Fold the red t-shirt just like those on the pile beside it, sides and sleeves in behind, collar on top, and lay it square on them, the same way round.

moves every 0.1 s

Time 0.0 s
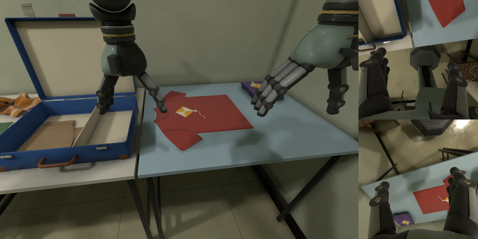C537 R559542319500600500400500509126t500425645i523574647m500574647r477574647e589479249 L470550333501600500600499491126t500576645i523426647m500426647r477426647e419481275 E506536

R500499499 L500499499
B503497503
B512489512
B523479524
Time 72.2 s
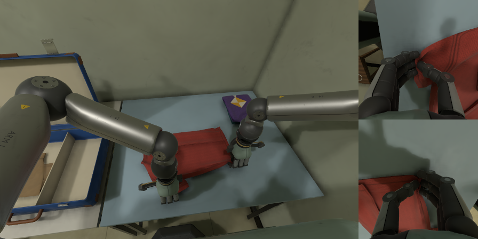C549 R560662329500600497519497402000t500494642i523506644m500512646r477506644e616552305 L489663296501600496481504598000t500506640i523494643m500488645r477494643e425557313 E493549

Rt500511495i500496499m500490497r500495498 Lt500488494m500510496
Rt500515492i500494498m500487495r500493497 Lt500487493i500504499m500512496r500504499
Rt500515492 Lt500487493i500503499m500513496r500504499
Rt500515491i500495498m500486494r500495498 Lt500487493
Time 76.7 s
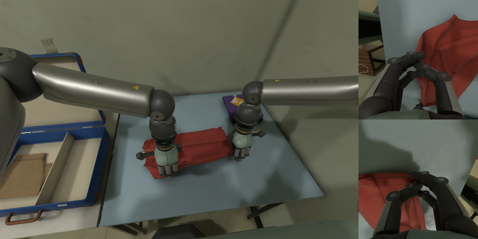C549 R560653333502598481519481404000t500501640i523495641m500515649r477496642e611548308 L488641312502599488480512597000t500500640i523504641m500485648r477504642e420541311 E493549

R499497504496500499500 L497495516
R499498504496500499500 L498496516498500500500
R500498503496500500500 L498497517497500500500
R499498503496500500500e489496508 L498498517498500500500
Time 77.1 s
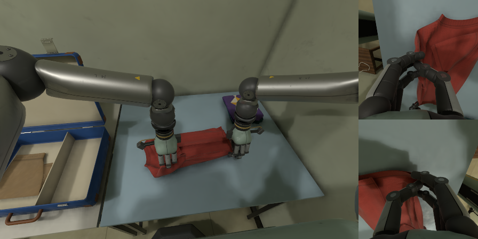C549 R560653334503597475519475405000t500501640i523495641m500515649r477496642e608547311 L487639319502599484480516597000t500500640i523504641m500485648r477504642e421540311 E493549

R499498503496500499500e488496509 L498499516498500500500
R499498503496500499500 L497500515498500499500
R499500503496500499500 L496502515498500499500
R498500504497500499500 L497503516498500500500
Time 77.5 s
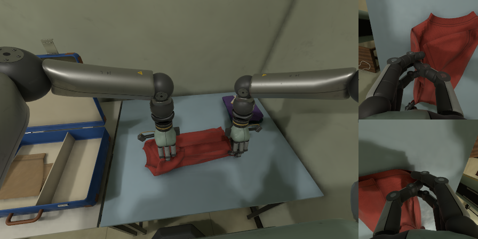C549 R560653336504595469518469407000t500501640i523495641m500515649r477495642e604547314 L487640327503598480481520596000t500500640i523504641m500485648r477504642e422541311 E493549

R498499504497500500500 L497505515498500500500
R499499503497500500500 L497506514498500500500
R499500502496500499500 L497506513
R499500503496500499500e484498509 L497506513499500500500
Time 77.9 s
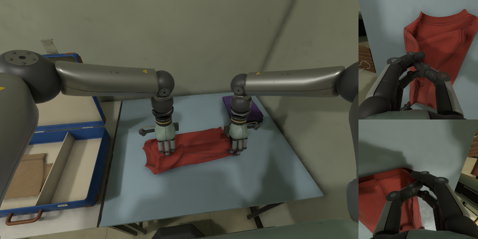C549 R559653338505593463518463409000t500501640i523495641m500515649r477495641e599548316 L486643333503597477481523595000t500500640i523504641m500485648r477504642e426543312 E493549

R499500503497500499500e485496508 L497506512498500499500
R499500503498500500500e488497506 L497506511
R498500502498500500500 L498506509499500500500
R499500502 L499506508498500500500
